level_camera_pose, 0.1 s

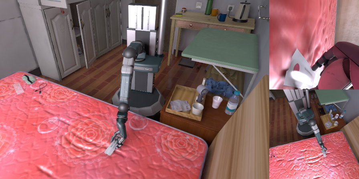R -121 935 742, -61 67 -42, 56 0 -83, 29, tips 14 16 124, 14 77 126, 6 43 74. Base. Camera 906, 0 57 82, 100 -1 0
R470734436439567458556500417029t500500500i500500500m500500500 B500500500

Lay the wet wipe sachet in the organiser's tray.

R470734436439567458556500417022t502504500i501495500
